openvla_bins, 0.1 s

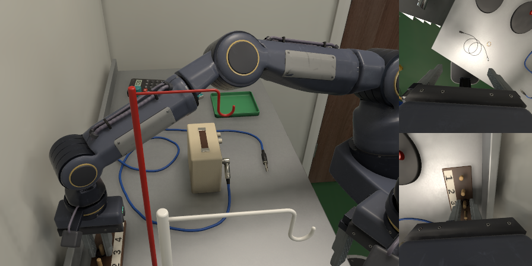R -192 224 695, 1 80 59, -100 6 -7, 20. L 220 193 433, 0 80 60, -59 -48 65, 110. Base. Camera 623, 0 -80 -60

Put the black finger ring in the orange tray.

129 122 124 128 128 128 32 128 128 128 128 128 128 255 128 128 128
